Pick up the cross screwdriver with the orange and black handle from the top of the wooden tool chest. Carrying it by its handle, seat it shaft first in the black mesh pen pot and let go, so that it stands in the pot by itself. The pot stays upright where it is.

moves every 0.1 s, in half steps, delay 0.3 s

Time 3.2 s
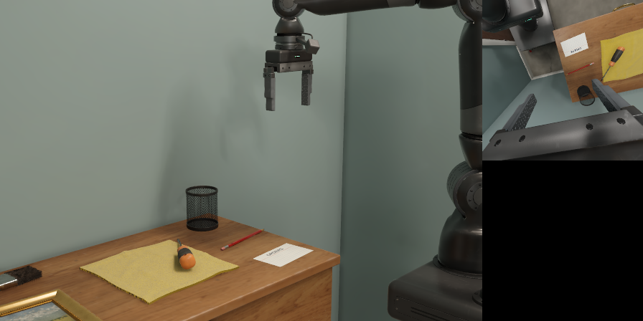C513 R528553619500600500428500431110e627492603

hold
R490504493500502500500
R477512484500504500500
R460524470500508500500
R445534460500510500493
R433542453500512500500
R425546450500514500492
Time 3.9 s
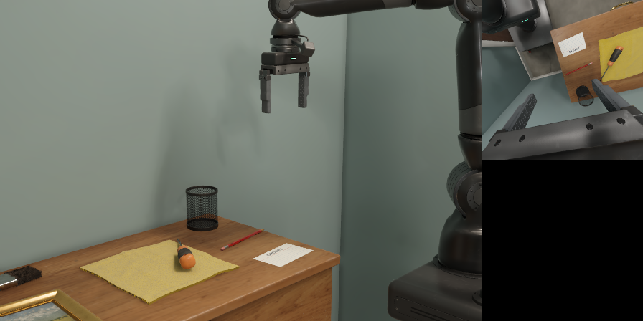C513 R523555616500600500426500433110e623492603

R423550446499516502500
R423552446499516502490
R425554447500516500500
R424558449500516500487
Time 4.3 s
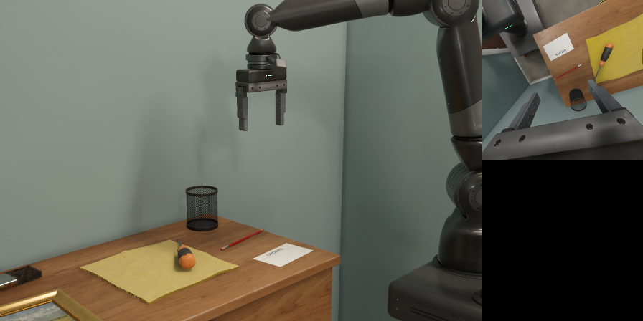C513 R508565605501600500419501441095e607495603

R425560450499516502500
R430562450499518502485
R431566451499518502500
R432572454501520503490
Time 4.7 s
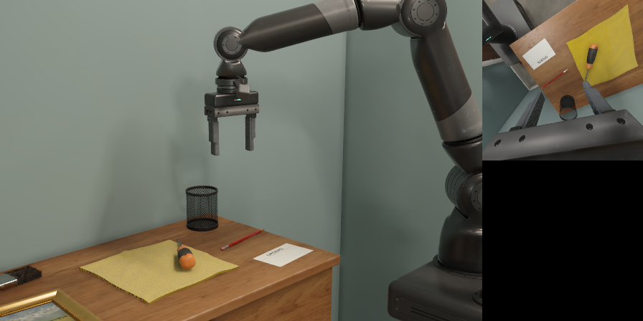C513 R491577594501600500413501451073e590501602

R439578459502520501500
R446582461500520500500
R457580471499520502500
R470576477499518502500
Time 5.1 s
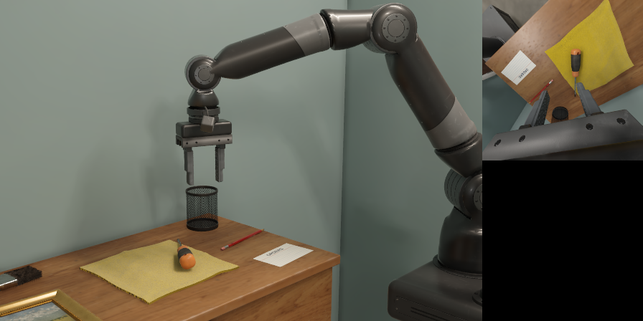C513 R477592585500600500407501464055e574510597

R480562487499514502500
R490548493500510500500
R498528499500506500500
R500512500
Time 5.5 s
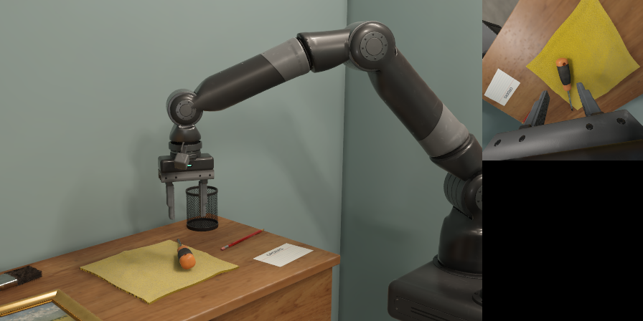C513 R470609580500600500403500477055e564518594

hold
hold
R500496500
R496488499500502500500
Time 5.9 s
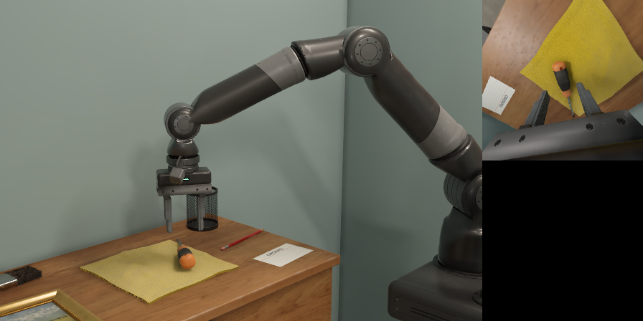C513 R470612579500600500402500479055e563519594

R492484497
R494496498
R498510499
R500512500
hold
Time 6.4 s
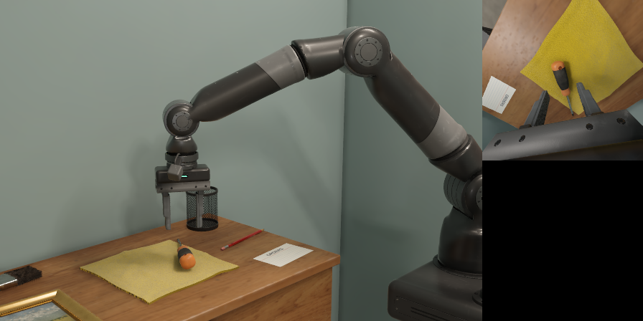C513 R469610579500600500402500480055e563519593

hold
R500498500
hold
hold
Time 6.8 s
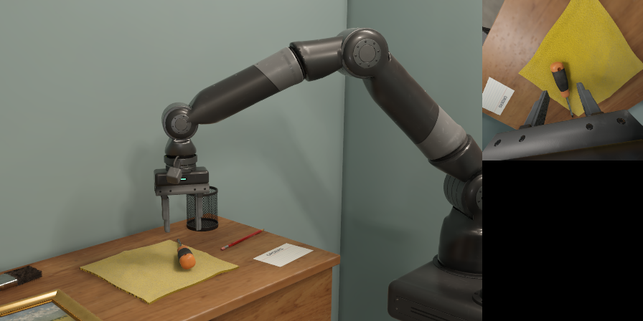C513 R468612579500600500402500480055e562520593

R503516499501500503500
R504534501
R506548502
R506554502
R504552501
R501542498
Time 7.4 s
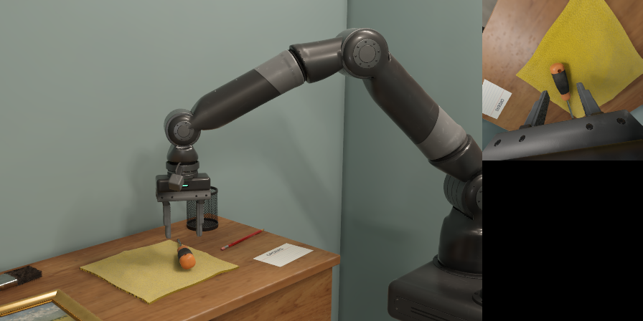C513 R469618579499600500402499480055e561521593

R500530500
R500520500
R500512500
hold
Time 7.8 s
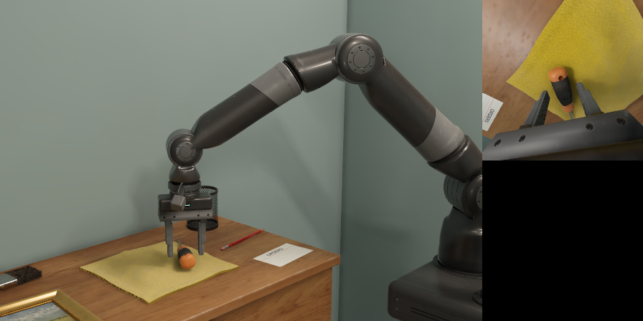C513 R470627579499600500402499480055e559523593

hold
R500498500500500500460
R500498500500500500460
R500500500500500500460
hold
R500500500500500500460
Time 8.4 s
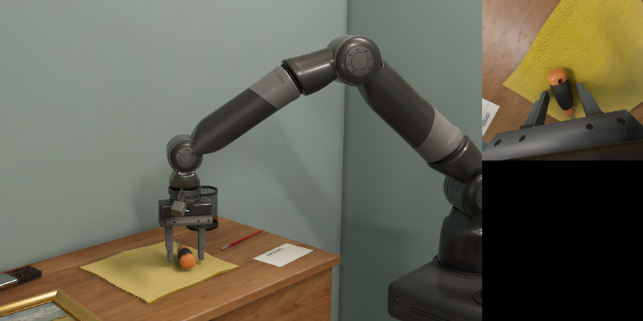C513 R470629579499600500402499480055e558524593

R500498500500500500464
hold
hold
hold
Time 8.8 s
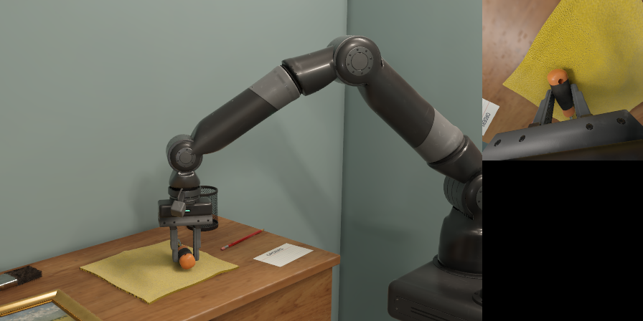C513 R470629579499600500402499480033e558524593

hold
R502482501
R502460501
R500442500
R500434500
R500442500
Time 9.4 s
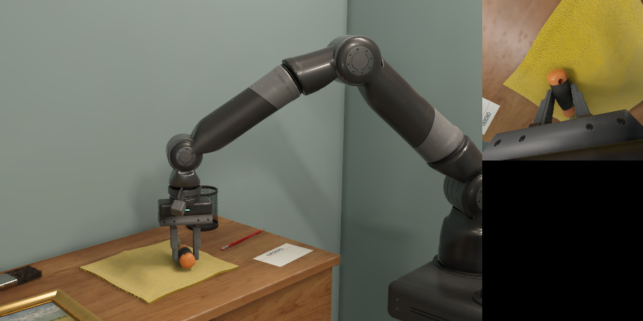C513 R470627579499600500402499480033e560522593

R500458500
R500478500
R500492500
hold
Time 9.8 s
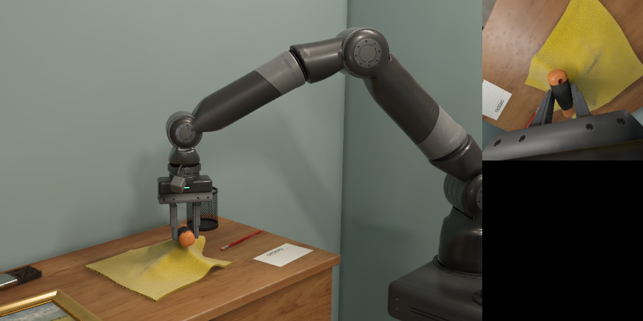C513 R470614579499600500402499480033e563519593

hold
hold
R500518500
R502538501
R502556501501500498500
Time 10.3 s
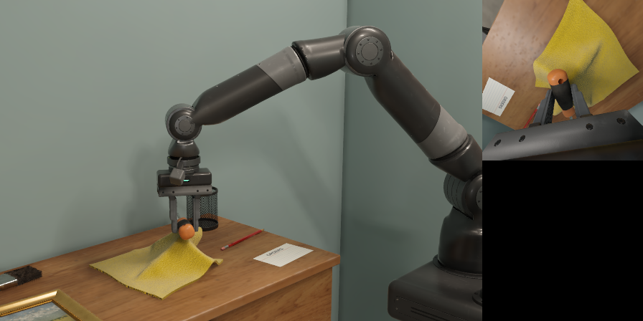C513 R470613579499600500402499480033e563519593

R500560500
R501554498
R503538499500500500522
R500518500
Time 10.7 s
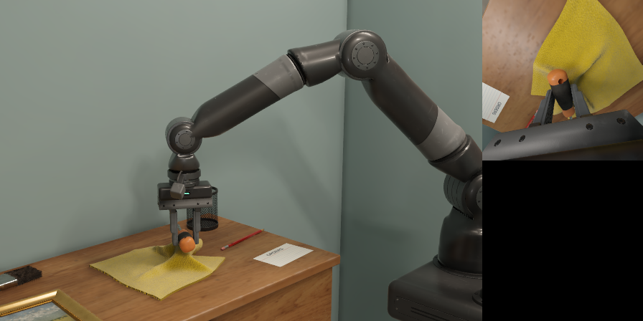C513 R470623579500600500402500480033e560522593

R500506500
hold
hold
hold
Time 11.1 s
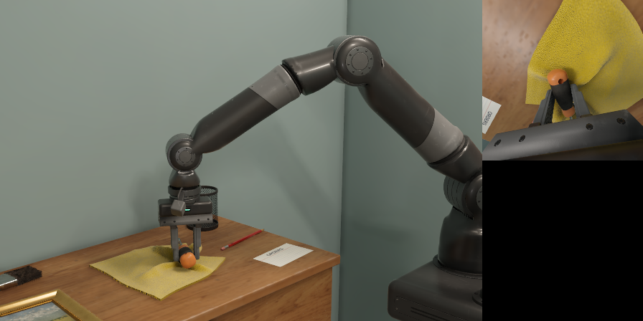C513 R470629579500600500402500480041e558524592

R500496500
R500480500
R500458500
R500438500
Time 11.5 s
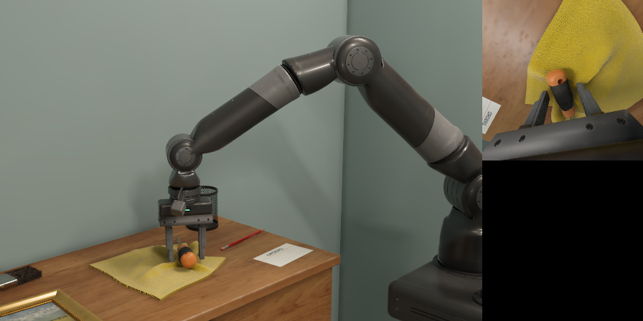C513 R470629579500600500402500480055e558524592

R500430500
R500440500
R500456500
R500478500
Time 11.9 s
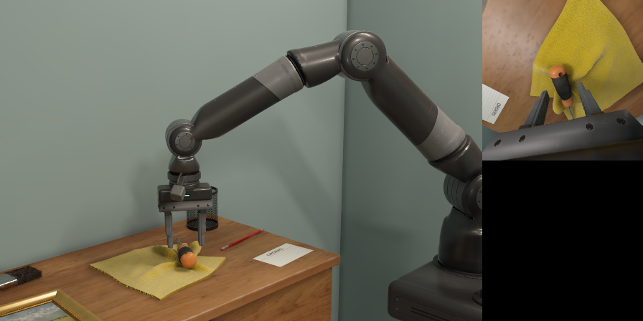C513 R470617579500600500402500480055e562520593

R500492500
hold
hold
R484502506501500496460
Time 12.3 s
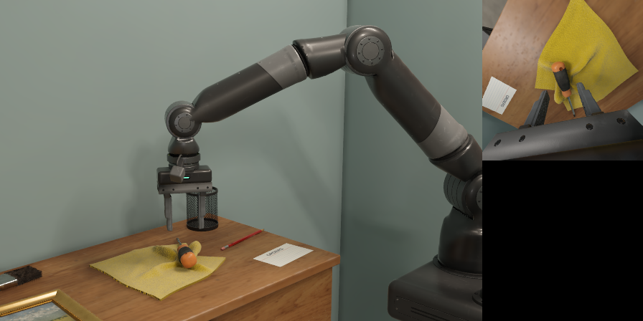C513 R470611579500600500402500480055e564519593

R466504511501500491460
R458512515502498482460
R464518514505498475500
R474528514507498468500
R482532509507498468464
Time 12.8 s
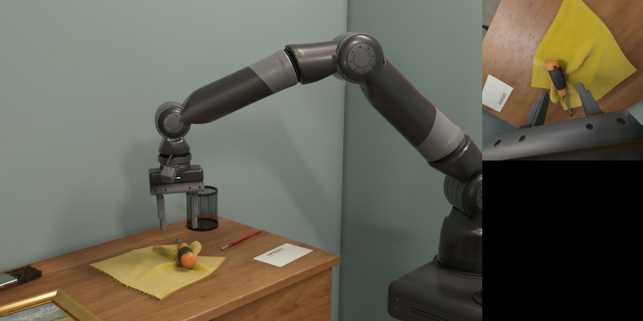C513 R464612581507600501402507480055e556526593

R490540508507498471500
R494546506506498477500
R498548503503498485500
R498544503
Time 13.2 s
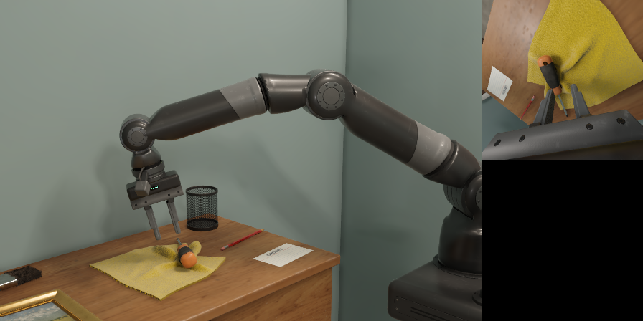C513 R460619583529596506407529479023e542546591

R497536501
R500528500
R500522500
R500516500500500500509
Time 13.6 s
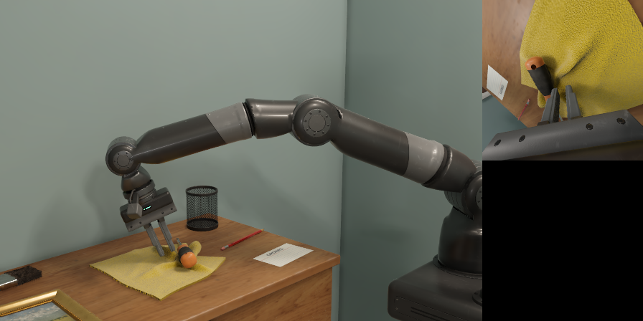C513 R459628584535593508409536479014e537556591

R500512500
hold
hold
hold
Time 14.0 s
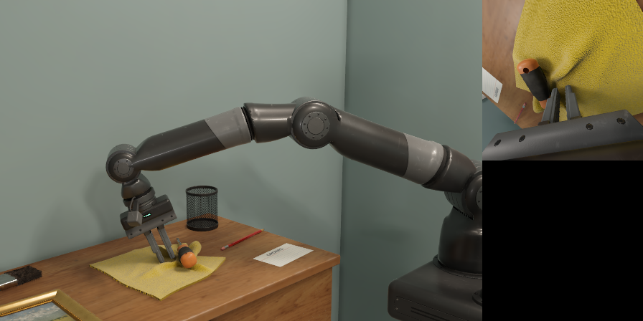C513 R459630584535593508409536479013e537556591

hold
R500516500501500503511
R496516499498500511500
R492518497495500521513
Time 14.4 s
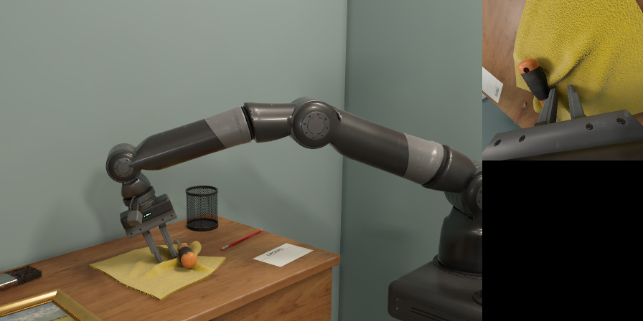C513 R459630584535593508409536479021e537556591

R492518497495500521500
R492518497496500517513
R492516497497500512500
R496516499498500511513
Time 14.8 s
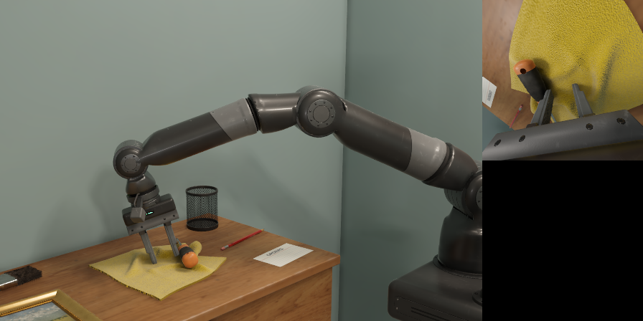C513 R458630583523597505405524478040e541548591

R503514499497500508500
R511514502498500506513
R513514502
R515514503499500502514
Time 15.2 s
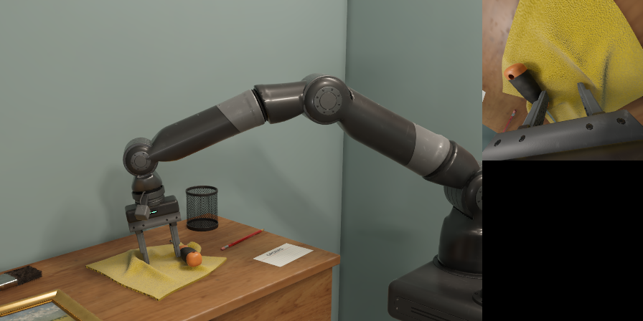C513 R457630583514599503404515478059e544542592

R515514503499500502500
R518514502499500502514
R516514501499500502500
R517514504
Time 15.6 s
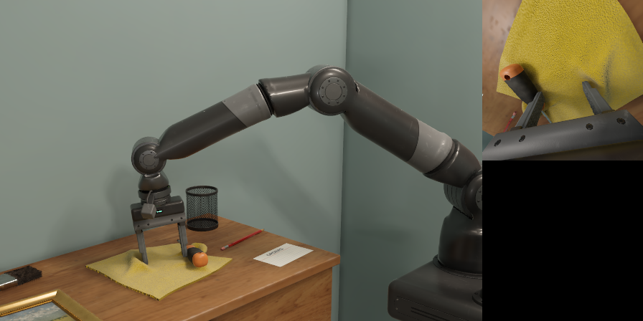C513 R459631584511599502403511478076e547538593

R515514503500500500500
R515510503499500502500
R513496502
R509480501
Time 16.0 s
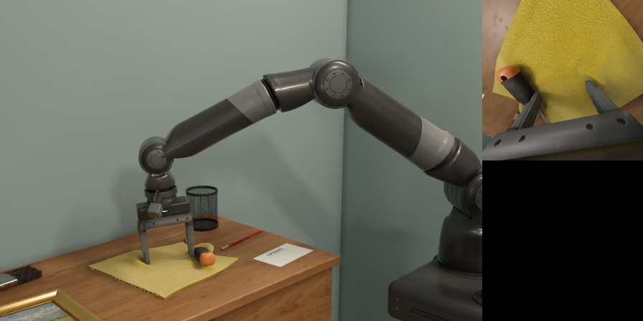C513 R461631584509600502403509477086e549535594

R508456498
R512436496501502503466
R526430493500502507500
R538434490498502511500
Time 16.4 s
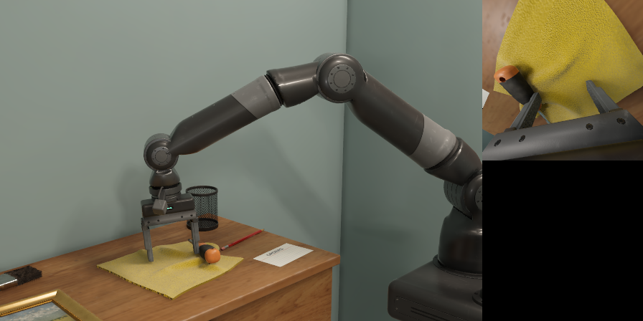C513 R463626585508600501403509477089e551531594

R547448488498502511500
R549468487498502506500
R543486490501502503500
R532494492
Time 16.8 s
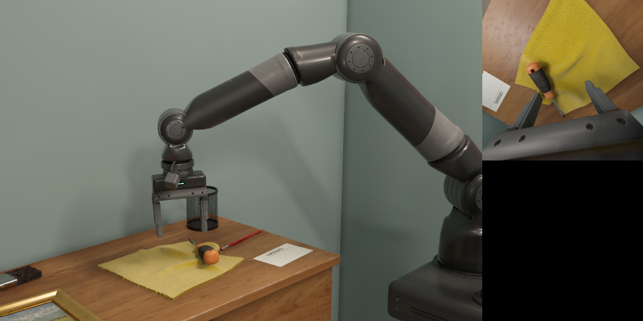C513 R470613583502600500402502479076e563519594

R518498495500500500500
hold
hold
hold
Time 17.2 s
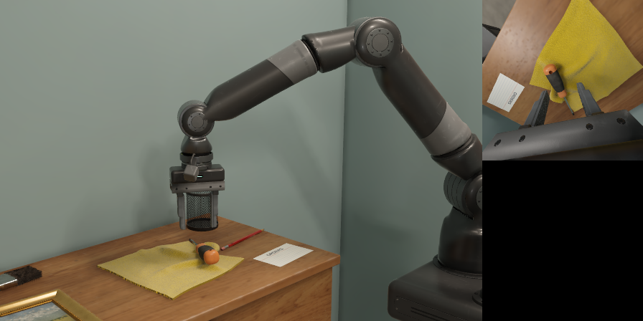C513 R477611581500600501402500480055e569514594

hold
R484502509501500496460
R471504514502498489460
R470512516506494480460
R477516513508490474500
R484526513508490470465
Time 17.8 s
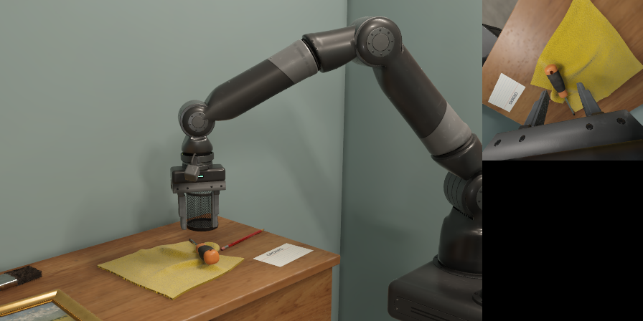C513 R475611582503600501402503480055e565517594

R489530512508490467500
R493536510508490467500
R496542507508492474500
R498546503506494484500
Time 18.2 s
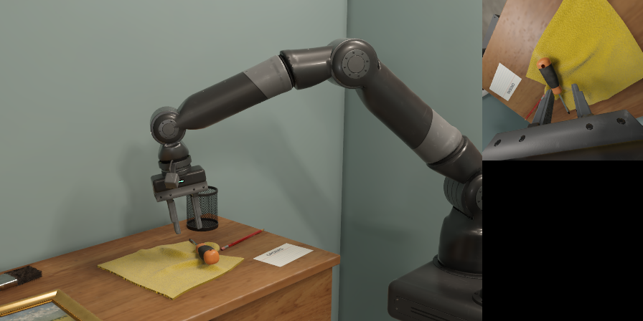C513 R471616585522597507406523474027e552531593

R499546502503498492500
R499538502
R500532500
R500524500
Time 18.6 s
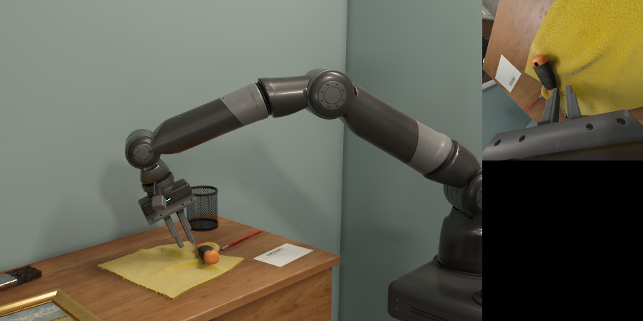C513 R470625586537592513413539470014e543543591

R500520500
R500514500
hold
hold
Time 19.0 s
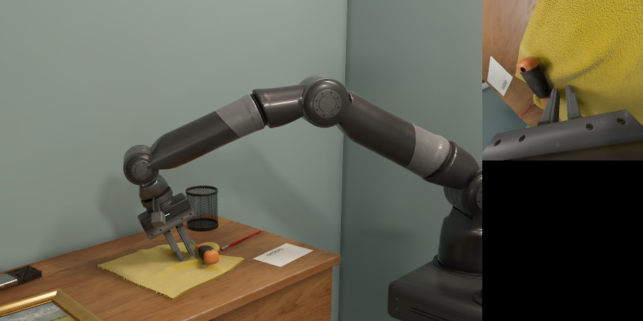C513 R470630586538592513413540471013e542545591

R496516499500500500503
R488516497500500500508
R484516494498500503500
R484516494497500508515
R486518493495500511500
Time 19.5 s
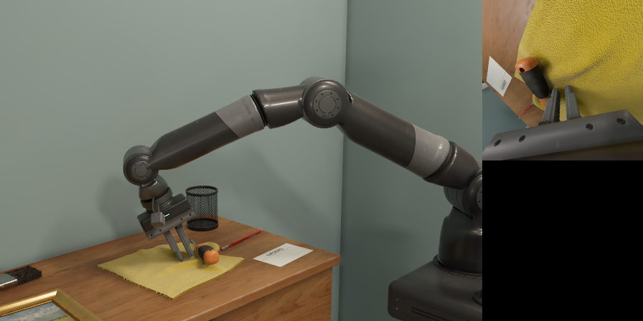C513 R469630586537592513413539471012e542547590

R486520493496500514511
R487520494494500516500
R489522495494500516513
R489520495496500514500
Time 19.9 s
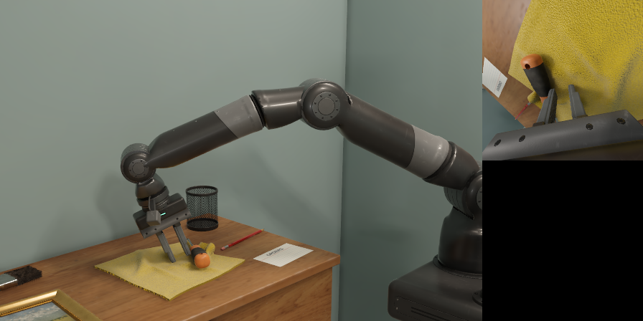C513 R466630585532594510411534470028e543545591

R489520495495500511515
R489520495495498511500
R491520496495500511500
R489520495496500509500
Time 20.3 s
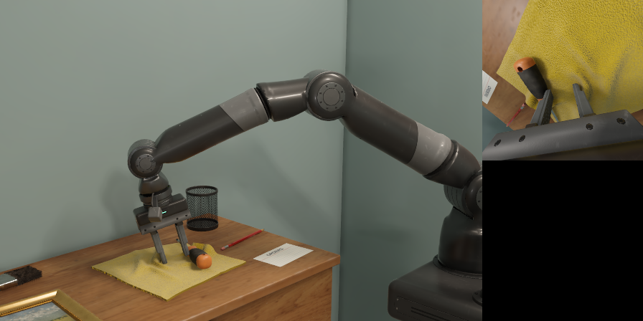C513 R463630584522597508408523469044e545541592

R491518496497500508500
R493518496
hold
hold
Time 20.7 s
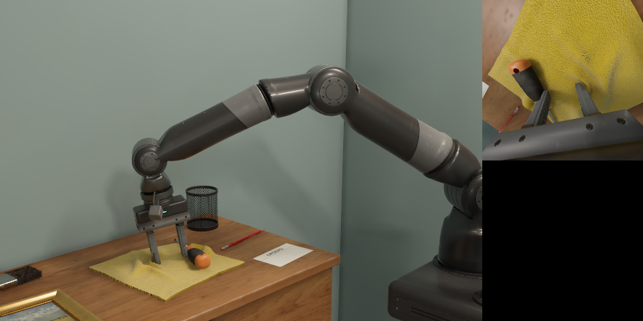C513 R461631583515599505406516469050e546539593

hold
R500500500500500500500
hold
hold
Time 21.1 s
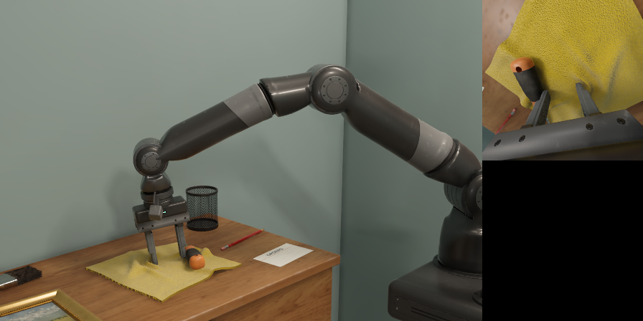C513 R460631583513599504406514468051e546538593

hold
hold
R500500500
hold
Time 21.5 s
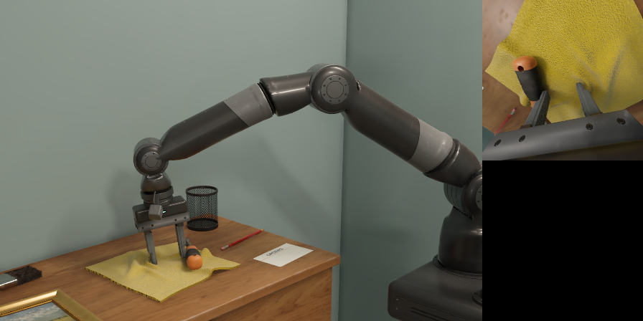C513 R460631583513599504406513468053e547538593

hold
hold
R500500500500500500509
hold
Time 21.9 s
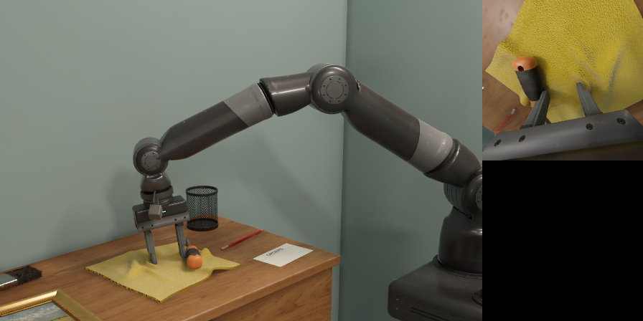C513 R460630583513599504406514468053e546538593

hold
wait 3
R501502498500500500509
R506510499
R510518499499500502511
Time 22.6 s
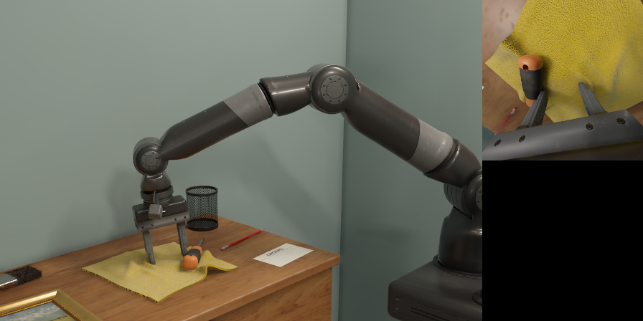C513 R460630584513599504406514468061e546538593

R514518500499500502500
R514518500499500502513
R514516500
R512516501499500497511
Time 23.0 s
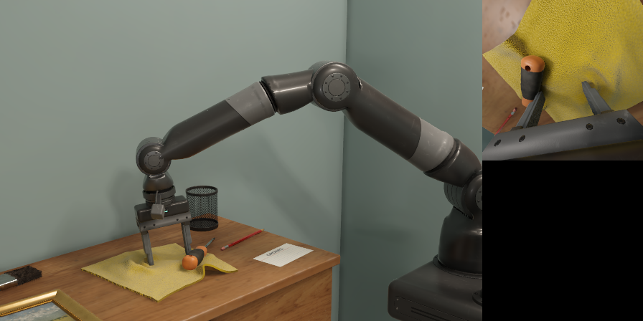C513 R461631584510599504406511468077e548536593

R514516500499500497500
R513516502499498497511
R515516503
R513516502501500496500
